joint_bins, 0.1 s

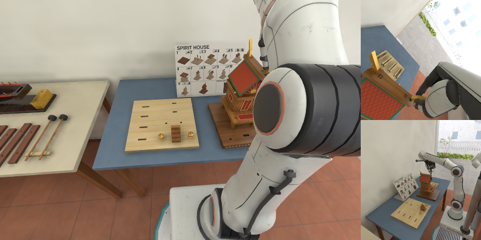R joints 7 4 77 -92 134 19, 464 -198 348, -28 -3 -96, -1 -100 3, 0, tips 21 53 176, 24 78 178, 9 64 89, -15 61 79, -31 60 72. Torso joints 354. Base. Head -4 51. Camera 17 151 615, 63 -4 -78, -7 -100 0

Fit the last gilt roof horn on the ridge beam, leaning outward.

128 128 130 129 126 130 0 128 128 128 128 128 128 128 128 128 128 128 128 128 128 128 128 128 128 128 128 128
